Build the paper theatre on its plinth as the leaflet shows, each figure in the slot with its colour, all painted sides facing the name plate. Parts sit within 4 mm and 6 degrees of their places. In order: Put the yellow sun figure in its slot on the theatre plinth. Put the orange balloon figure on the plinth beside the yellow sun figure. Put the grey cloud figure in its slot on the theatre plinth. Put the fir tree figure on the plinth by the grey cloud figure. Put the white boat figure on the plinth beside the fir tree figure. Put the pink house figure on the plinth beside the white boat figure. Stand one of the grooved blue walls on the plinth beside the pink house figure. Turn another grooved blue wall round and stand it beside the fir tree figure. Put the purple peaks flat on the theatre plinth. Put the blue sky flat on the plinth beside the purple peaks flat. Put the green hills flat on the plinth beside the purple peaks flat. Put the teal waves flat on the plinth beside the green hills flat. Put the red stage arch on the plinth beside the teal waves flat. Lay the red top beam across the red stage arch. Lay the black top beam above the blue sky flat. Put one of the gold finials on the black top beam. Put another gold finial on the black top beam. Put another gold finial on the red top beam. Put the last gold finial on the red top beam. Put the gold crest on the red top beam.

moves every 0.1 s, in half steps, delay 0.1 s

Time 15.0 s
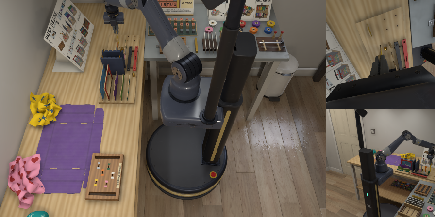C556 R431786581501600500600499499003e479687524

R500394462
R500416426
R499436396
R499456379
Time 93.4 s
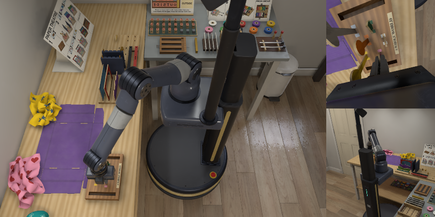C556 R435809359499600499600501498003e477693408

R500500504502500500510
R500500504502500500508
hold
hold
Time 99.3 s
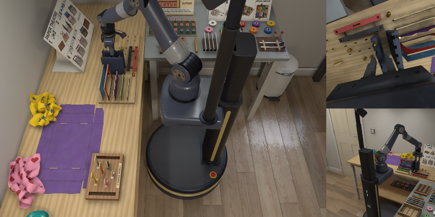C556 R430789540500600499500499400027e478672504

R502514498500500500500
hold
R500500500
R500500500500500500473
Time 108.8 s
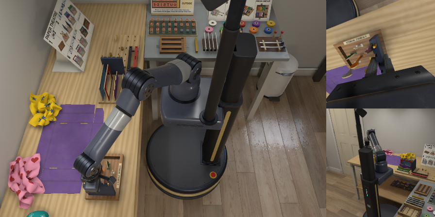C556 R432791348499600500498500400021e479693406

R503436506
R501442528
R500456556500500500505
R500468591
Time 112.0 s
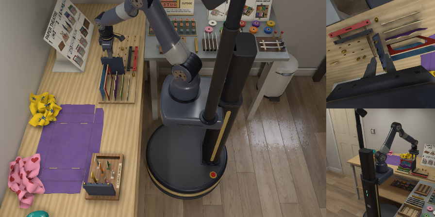C556 R429783528500600499499499400026e482666496

hold
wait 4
R502500498
hold
hold
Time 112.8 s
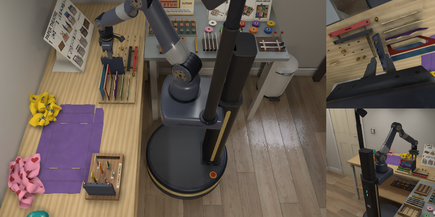C556 R429784528500600500499500400026e481666496

hold
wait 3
R500516500
R500532500500498498500
R500538500
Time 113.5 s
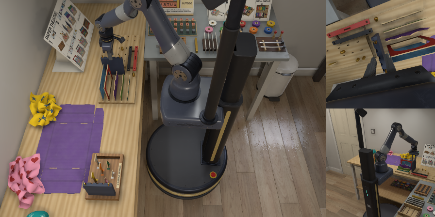C556 R429786528500600500499500400026e481667496

R502536500500500500500
R502526500
R502516500
hold
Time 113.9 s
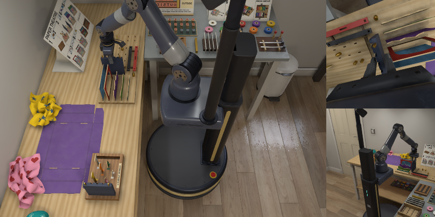C556 R429793528501600500500500400026e477670499

hold
R502498498500500500473
hold
hold
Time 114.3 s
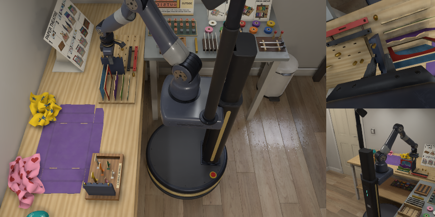C556 R429793527501600500500500400021e476671499

hold
hold
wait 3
R502484500
R502466500
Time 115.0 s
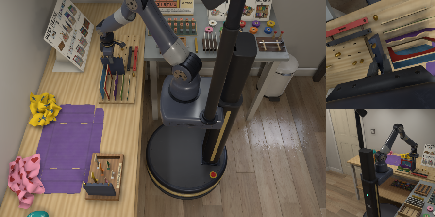C556 R429793527501600500500500400014e476671499

R500442500
R500422500
R502398500
R502382496500496500500
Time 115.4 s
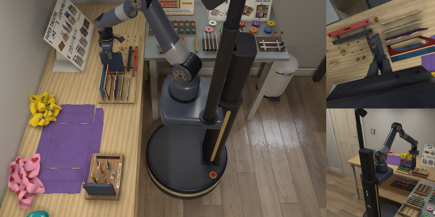C556 R429782528501600500500500400014e482666496

R502382478500486500500
R503394455500472500500
R505420433500456500500
R503446417500446500500
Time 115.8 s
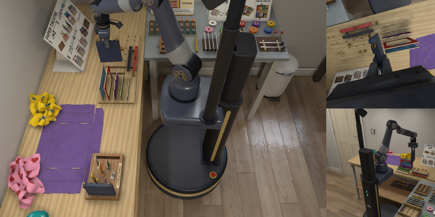C556 R429757523501600500511500401014e493657487

R504466409500440500500
R504482409500440498500
R504492409500440498500
R504496407500438500500
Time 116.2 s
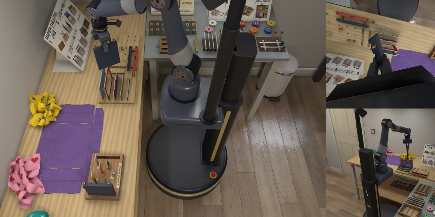C556 R430749504501600501552500415014e501653477

R504502407498438500500
R504506405498438500500
R504512407500438500500
R506514407500438500500
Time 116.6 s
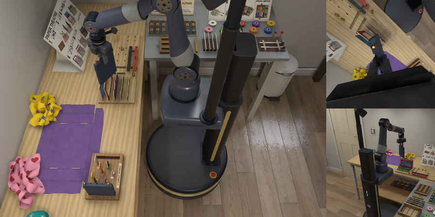C556 R430750483501600501585500448014e504652471

R504514409498440500500
R504518409498440500500
R504520409500438500500
R505522411500440500500
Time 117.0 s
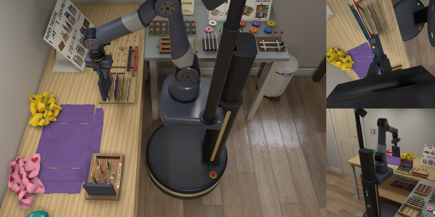C556 R431753462501600502600499493014e504652466

R504524409498440500500
R502526409498440500500
R502526409500440500500
R503528411500440500500
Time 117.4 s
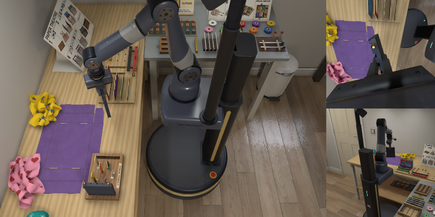C556 R432759442500600502592499539014e500653460

R505532411500440500500
R505532411498442500500
R503534411498442500500
R503536413498442502500
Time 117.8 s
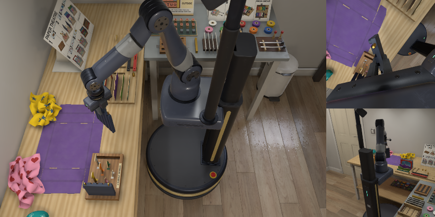C556 R433766422500600502565499576014e494657451

R503540413498442502500
R503540415500442500500
R504542423500448500500
R503542437498458500500
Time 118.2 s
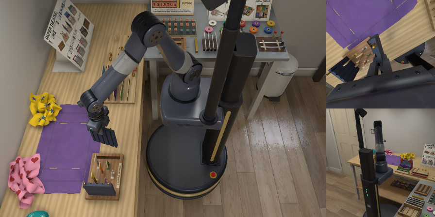C556 R433775402498600502524499597014e488663439

R502538460498472500500
R500530482498486500500
R502522496
R502512500
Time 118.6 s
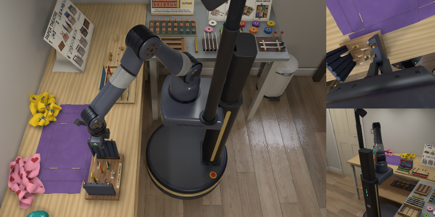C556 R433784392498600501502499600014e483669432

R502504502
hold
R500498504
hold
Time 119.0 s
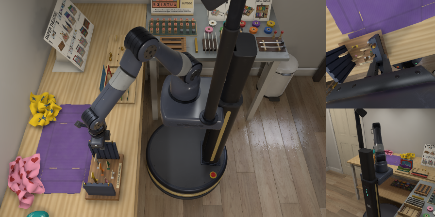C556 R433786392498600500502500600014e483669431

hold
hold
hold
R502498504
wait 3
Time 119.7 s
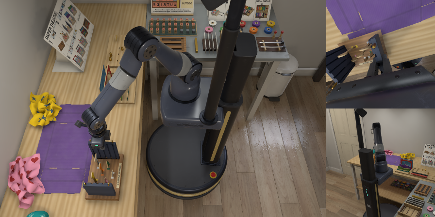C556 R433786392498600500502500600014e483669431

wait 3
R504500502
R506502499
R506504499
R502506502
R500508502
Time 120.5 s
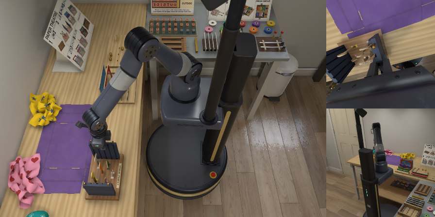C556 R434787392498600500502500600014e483670431

R500508502
R502508500
R502508502
R502506502
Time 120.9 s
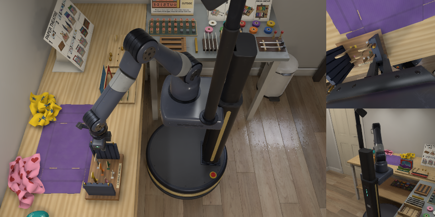C556 R434789392498600501502499600014e482671430

R500506502
R500508502
R502508502
R502508502
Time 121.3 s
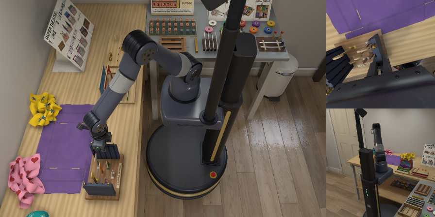C556 R434791392498600500502500600014e481672429

R502506502
R500504502
hold
hold
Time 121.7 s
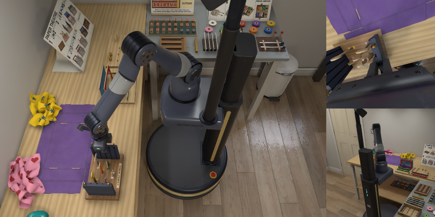C556 R434793392498600500502500600014e480672429

hold
R502500500500500502510
R502500500500500502507
R502500502500500500500
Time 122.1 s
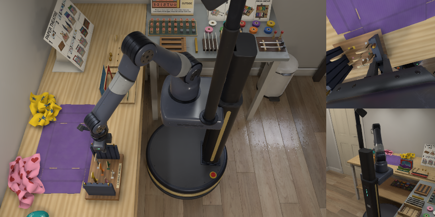C556 R434793392498600500502500600020e480673428

hold
hold
hold
R502484502
R502468502
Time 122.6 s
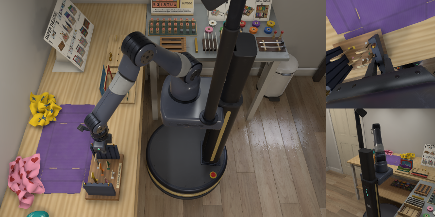C556 R434793392498600500502500600021e480673428

R502450502
R501438508500502500500
R502432536500514500500
R501432566500526500494
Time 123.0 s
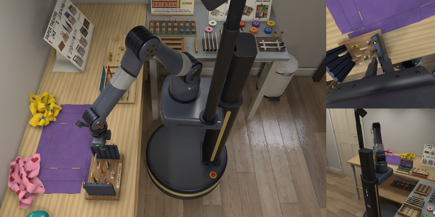C556 R434784392498600500502500600021e484668432

R501448588500536498500
R502466598500542498500
R501480606500544500500
R502488608502544500500
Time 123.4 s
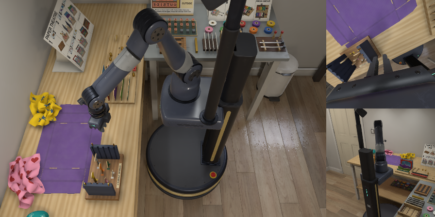C556 R434772410499600500528500596015e491660445

R502494608502544498500
R502498608500546498500
R502504608500546500500
R500508609500544500500
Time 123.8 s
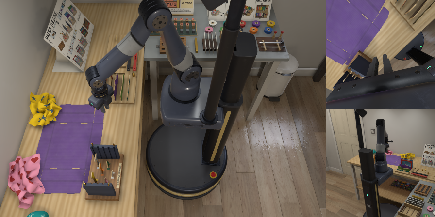C556 R435771433500600500558500581015e494656455

R500510609502544500500
R502514608502544500500
R501520606500544500500
R501524606500544500500
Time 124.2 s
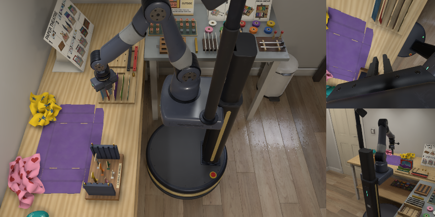C556 R435773457500600500582500557015e495655464

R499528607500544500500
R499534605502542500500
R499544603502542500500
R500550597500540500500
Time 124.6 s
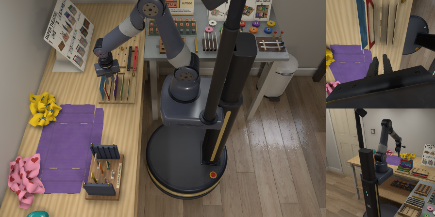C556 R435779480500600500596500527015e490657473

R500558578500532500500
R500562558502524500500
R499554530502514500500
R499540512
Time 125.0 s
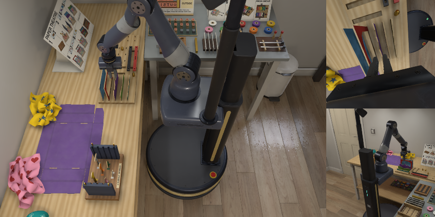C556 R435791497501600499600499502015e480663483

R500524504
R502514500
R502506500
hold
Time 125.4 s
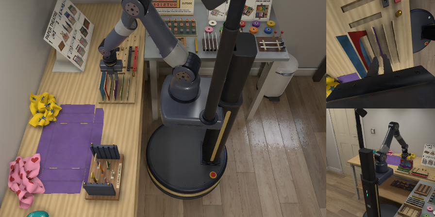C556 R435798498501600500600499500015e476667485

hold
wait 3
R500500498
hold
hold
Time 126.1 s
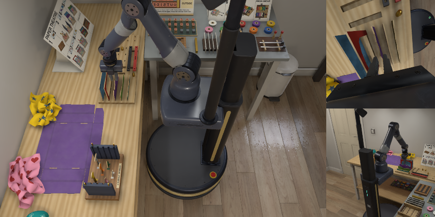C556 R435798498501600500600499500015e476667485

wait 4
R502508500
R502518500
R502522500
R502520500
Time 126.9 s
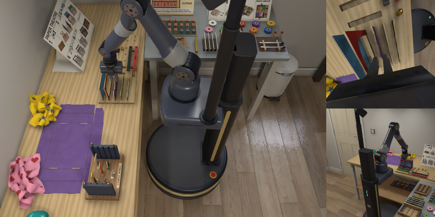C556 R435800498501600500600499500015e474668485

R502514500
R502510500
hold
hold
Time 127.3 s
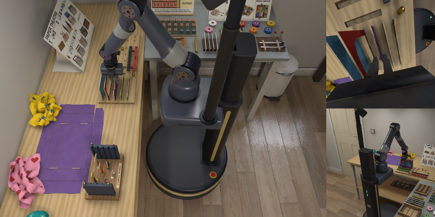C556 R435804498501600500600499500015e472670486

R500498500500500502484
hold
hold
hold
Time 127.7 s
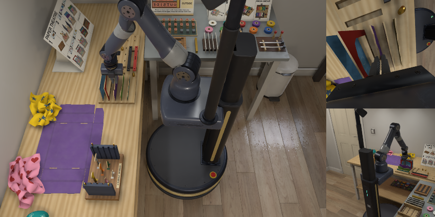C556 R435804498500600500600500500004e472670486

hold
hold
R502484500
R502468498
R501454492
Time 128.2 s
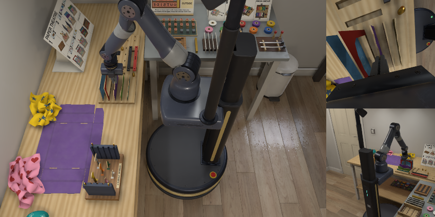C556 R435803498500600500600500500003e473669486

R500446482
R499438450
R497436418
R497440400
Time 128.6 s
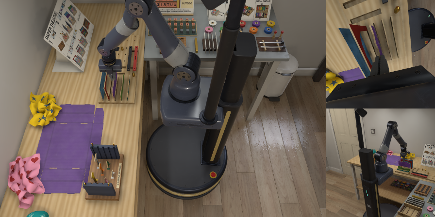C556 R434791492500600500600500500003e481662480

R496444390
R496448384
R494454384
R494458384
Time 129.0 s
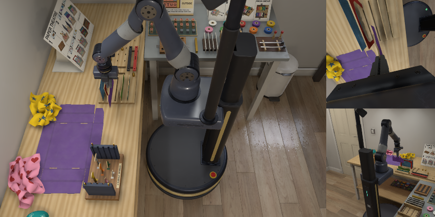C556 R433779469500600501600500500003e490657468

R495460380
R495462380498502500500
R495464378
R495466380
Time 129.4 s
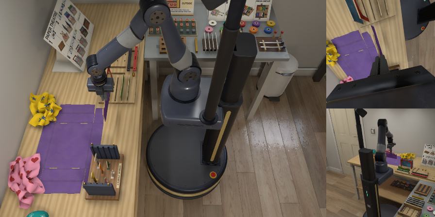C556 R432770443500600501600500499003e494655459

R493468378
R493472378
R495474376
R495476378
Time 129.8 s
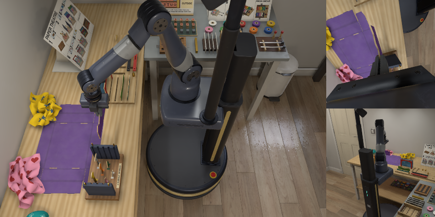C556 R430763416499600501600501499003e493657449

R495480378
R495486378
R495492382
R495504394
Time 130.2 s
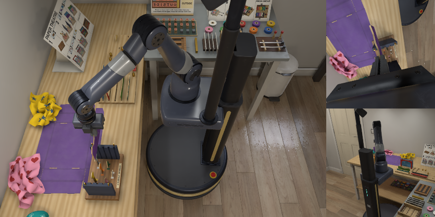C556 R429759389500600501600500499003e489663436

R497516414
R498526448
R500528480
R500522498
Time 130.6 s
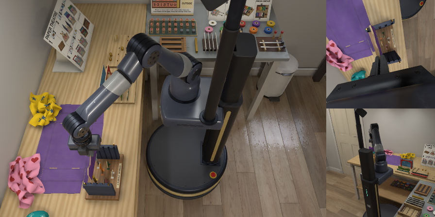C556 R428762370500600501600500499003e484672425

R500512502
R500506502
hold
hold
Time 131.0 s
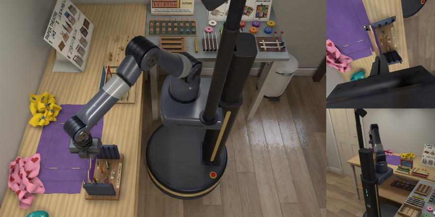C556 R428765369499600501600501499003e483673424

hold
hold
hold
R502496504
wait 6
R500500502
R498502504500500502500
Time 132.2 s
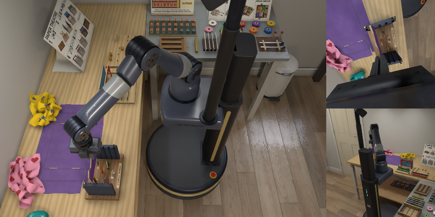C556 R428765369499600501600501499003e484673424

R498506504
R500508502
R500508502
R500508502
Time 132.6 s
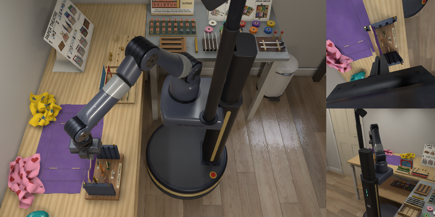C556 R427767369499600501600501499003e483673424

R500508502
R500510502
R500506502
R500502502
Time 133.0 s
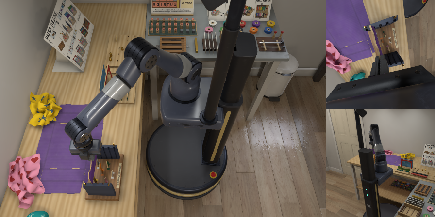C556 R427769369499600501600501499003e483674423

hold
hold
R502514502
R502532502
R500548502
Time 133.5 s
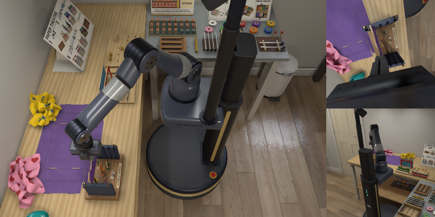C556 R427771369499600501600501499003e482675423

R500558502
R500562502
R500560502
R500550504
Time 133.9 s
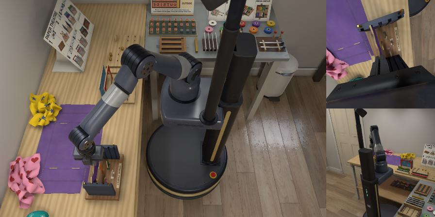C556 R427783369499600501600501499003e479679420

R500538504
R500522502
R500512502
hold
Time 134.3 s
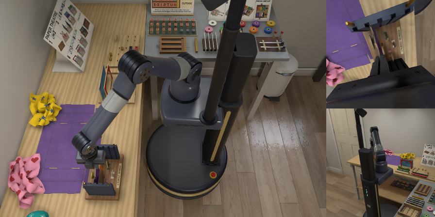C556 R427792370499600501600501499003e477683417

hold
hold
R500498502500500500510
R500498502500500500508
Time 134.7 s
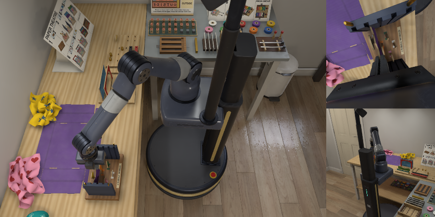C556 R427793370499600501600501499003e476684417

hold
hold
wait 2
R502482502
R501462508
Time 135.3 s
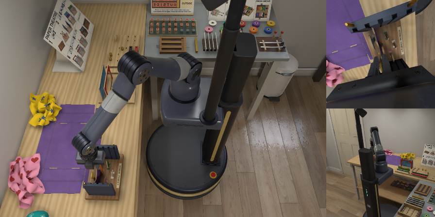C556 R427793370499600501600501499011e476684417

R499438526
R497424551500500500505
R497430583
R494444609
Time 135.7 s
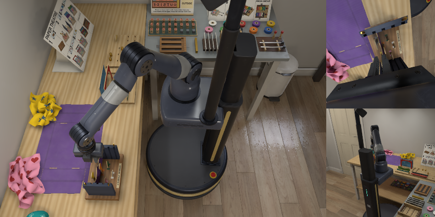C556 R426781375499600501600501499011e479676423

R493460621
R492472628
R492484628
R492492632
